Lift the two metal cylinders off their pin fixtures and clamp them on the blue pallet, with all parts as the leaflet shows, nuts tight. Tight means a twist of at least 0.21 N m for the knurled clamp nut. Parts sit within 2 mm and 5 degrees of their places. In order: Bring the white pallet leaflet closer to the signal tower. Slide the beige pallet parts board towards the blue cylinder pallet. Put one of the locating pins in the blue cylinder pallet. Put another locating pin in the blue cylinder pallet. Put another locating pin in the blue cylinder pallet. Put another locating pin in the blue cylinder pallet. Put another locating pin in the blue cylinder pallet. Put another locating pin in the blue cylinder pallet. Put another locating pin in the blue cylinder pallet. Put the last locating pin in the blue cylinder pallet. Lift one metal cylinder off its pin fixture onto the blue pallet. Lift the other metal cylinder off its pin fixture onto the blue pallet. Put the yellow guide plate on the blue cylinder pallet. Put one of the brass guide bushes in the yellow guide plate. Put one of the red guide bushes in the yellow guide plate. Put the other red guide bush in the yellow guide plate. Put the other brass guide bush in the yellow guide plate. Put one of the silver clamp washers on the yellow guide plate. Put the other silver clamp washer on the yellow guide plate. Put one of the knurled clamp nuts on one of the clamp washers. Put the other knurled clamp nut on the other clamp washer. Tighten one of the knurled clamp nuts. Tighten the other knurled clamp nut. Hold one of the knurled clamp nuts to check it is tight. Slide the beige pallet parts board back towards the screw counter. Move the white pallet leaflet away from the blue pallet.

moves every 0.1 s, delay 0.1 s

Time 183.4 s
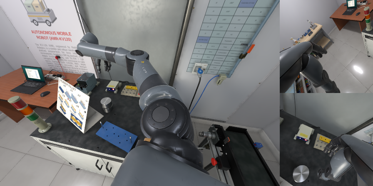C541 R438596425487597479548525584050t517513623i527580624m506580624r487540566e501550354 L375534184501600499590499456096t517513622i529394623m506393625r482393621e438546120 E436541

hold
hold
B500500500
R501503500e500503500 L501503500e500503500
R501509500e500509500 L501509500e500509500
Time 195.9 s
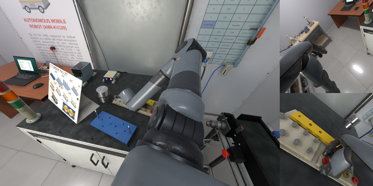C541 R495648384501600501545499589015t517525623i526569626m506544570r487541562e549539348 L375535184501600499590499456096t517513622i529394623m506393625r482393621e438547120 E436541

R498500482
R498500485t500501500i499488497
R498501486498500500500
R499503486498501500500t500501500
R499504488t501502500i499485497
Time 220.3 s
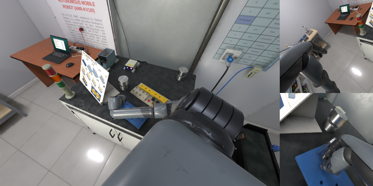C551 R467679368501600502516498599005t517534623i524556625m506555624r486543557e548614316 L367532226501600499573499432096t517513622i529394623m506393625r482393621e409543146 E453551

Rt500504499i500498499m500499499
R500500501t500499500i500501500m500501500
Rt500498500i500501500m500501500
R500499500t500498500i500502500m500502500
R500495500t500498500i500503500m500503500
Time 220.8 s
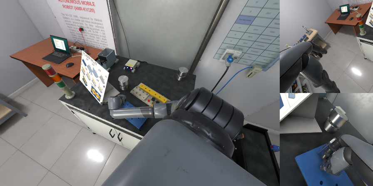C551 R467679368501600502517498599008t517532623i524557625m506556624r486543557e548614316 L367532226501600499573499432096t517513622i529394623m506393625r482393621e409543146 E453551

R501490501t500495500i501506500m500507500r500500501
R505484504500499500500t500490500i501512500m500512500r500499505
R512481508500498500500i501512500m500512500
R524484518500497500500t500496500i501508500r500499505e525487509
R536490527500495500500t500499500r500499505e533482510
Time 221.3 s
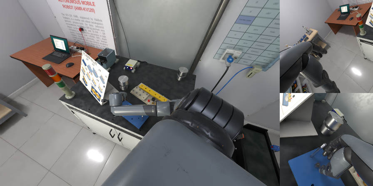C551 R470672370500600502515498599030t517522623i526570625m506569624r487542561e551612317 L367532226501600499573499432096t517513622i529394623m506393625r482393621e409543146 E453551

R542495532500494500500r500499504e536480507
R543499532500494500500r500499503e534480505
R543500532501495500500r500499502e531479504
R542501531501495500500
R536503527500495500500
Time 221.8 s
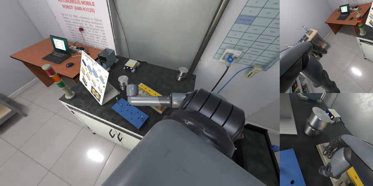C551 R492670387500600503504497600032t517522623i526571625m506571624r487540566e569602320 L367532226501600499573499432096t517513622i529394623m506393625r482393621e409544146 E453551

R528505521500496500500
R518508513
R510510507500499500500
R504508502
hold
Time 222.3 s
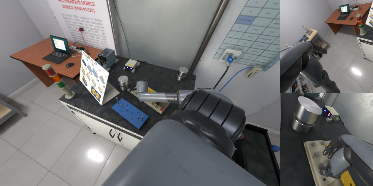C551 R504674395500600503499497600032t517522623i526571625m506571624r487540567e575597320 L367532226501600499573499432096t517513622i529394623m506393625r482393621e409544146 E453551

hold
hold
R501505499t500502500i500497500m500499500
R502510499t500505500i500495500m500496500
R502512499i500495500
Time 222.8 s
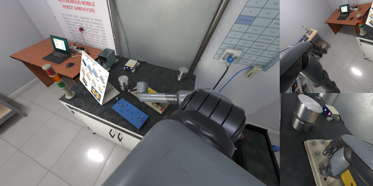C551 R504676395500600503499497600031t517523623i526570625m506570624r487540567e575598320 L367532226501600499573499432096t517513622i529394623m506393625r482393621e409544146 E453551

R501510499t500504500i499495500m500496500
R500508499t500504500i499495500m500496500
R500505500i499495500m500496500
R500502500t500504500i499494500m500496500
Rt500504500i499494500m500496500
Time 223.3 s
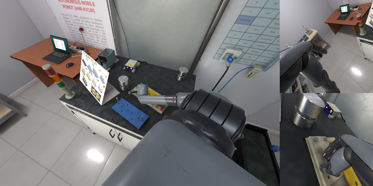C551 R504680395500600503499497600017t517529623i525562625m506564624r487540567e573600319 L367532226501600499573499432096t517513622i529394623m506393625r482393621e409544146 E453551

Rt500504500i499494500m500496500
R500500500t500504500i499494499m500496500
Rt500505500i499494499m500496500
Rt499500500i500499500m500496501
Rm500496501
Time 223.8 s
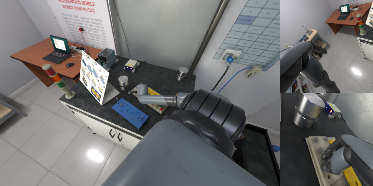C551 R504680395500600503499497600007t517533624i524555625m506558624r487540567e573600319 L367532226501600499573499432096t517513622i529394623m506393625r482393621e409544146 E453551

Rt500504499i500497499m500499499
Rt501510497i500495498m500498497r500500498
Rt502513497i499494498m500497498r500500497
Rm500497498
Rm500496498r500500497
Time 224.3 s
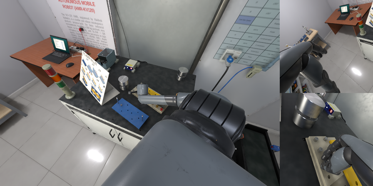C551 R504680395500600503499497600005t517534624i524554625m506557624r487540565e573600319 L367532226501600499573499432096t517513622i529394623m506393625r482393621e409544146 E453551

R500498501t501510497r500500497
R500492501i499494498
R499485499r500500497e506492504
R495479494e508490504
R487479485m500495498r500500497e504495502
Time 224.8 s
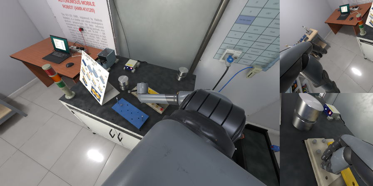C551 R504676394500600503499497600005t517535624i524554625m506558624r487540560e575598319 L367532226501600499573499432096t517513622i529394623m506393625r482393621e409543146 E453551

R474485473r500501498e496505498
R464493464e488513496
R461498461r500501499e483517495
R463501463t501509497r500501499e481518494
R469504468e482516494
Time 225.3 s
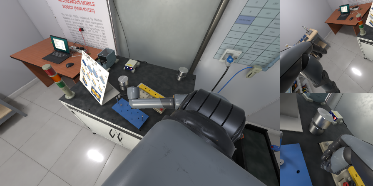C551 R490671380500600503499497600005t517535624i524554625m506558624r487541558e572601319 L367532226501600499573499432096t517513622i529394623m506393625r482393621e409543146 E453551

R477506476r500501499e485513495
R487510486e490509496
R494510494
R498506498
hold
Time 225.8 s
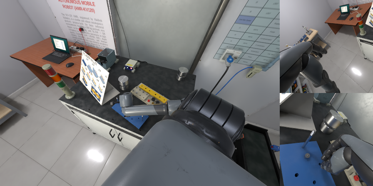C551 R479675369500600503499497600005t517535623i524554625m506557624r486542557e564608316 L367532226501600499573499432096t517513622i529394623m506393625r482393621e409543146 E453551

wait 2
R499501500
R498502500
R498504500
R499505500
R500505500
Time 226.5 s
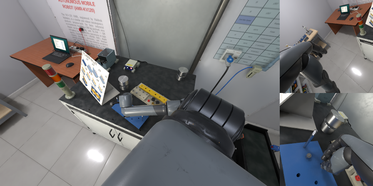C551 R479676369500600503499497600005t517535623i524554625m506557624r486542557e563608316 L367532226501600499573499432096t517513622i529394623m506393625r482393621e409543146 E453551

R500504499
R500504499
R500506500
R500505500
R500504500
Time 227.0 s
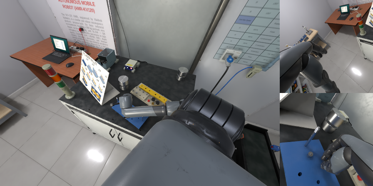C551 R478678369500600503499497600005t517535623i524554625m506557624r486542557e563609315 L367532226501600499573499432096t517513622i529394623m506393625r482393621e409543146 E453551

R500503500
R500500500
Rt502511497i500494498
hold
hold
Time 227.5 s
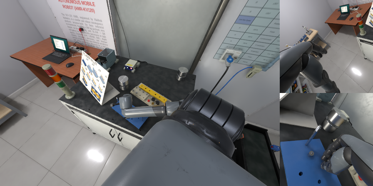C551 R478679369500600503499497600004t516535623i524554625m506557624r486542557e562609315 L367532226501600499573499432096t517513622i529394623m506393625r482393621e409543146 E453551

hold
hold
R500499500t501510497
Rt501504499i500497499m500498499
Rt500499500i500501500m500501500
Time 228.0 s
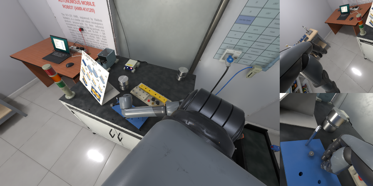C551 R478679369500600503499497600004t517535623i524554625m506557624r486542557e562609315 L367532226501600499573499432096t517513622i529394623m506393625r482393621e409543146 E453551

R500498500t500499500
R500494500t500499500i500502500m500502500
R501491501t500498500i500502500m500502500
R502486503t500496500i500504500m500504500
R504482507t500491500i501511500m500509500r500499504
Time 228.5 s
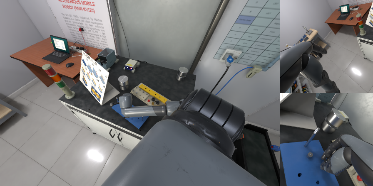C551 R478677369500600503499497600009t516532624i524556625m506560624r486542557e563609316 L367532226501600499573499432096t517513622i529394623m506393625r482393621e409543146 E453551

R511484520t500490500i501512500m500511500r500499505
R519490532t500494500i501512500m500508500r500499505
R523496539r500499506e510485511
R523499542r500499505e508485512
R522501542e505488510
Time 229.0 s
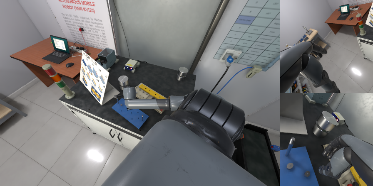C551 R484670379500600503499497600031t516523624i526569625m506571624r487541562e568603319 L367532226501600499573499432096t517513622i529394623m506393625r482393621e409543146 E453551

R521502539e503491508
R518504531501500500500r500500501e501493506
R514506523
R508508514
R504509507
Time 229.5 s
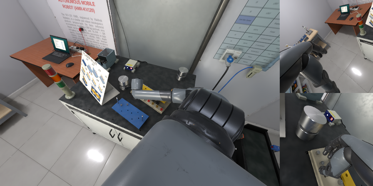C551 R496672399500600503499497600032t516523624i526571625m506571624r487540567e568599324 L367532226501600499573499432096t517513622i529394623m506393625r482393621e409543146 E453551

R501506501
hold
hold
R500500500
R500501500t500504500i500496500m500498500
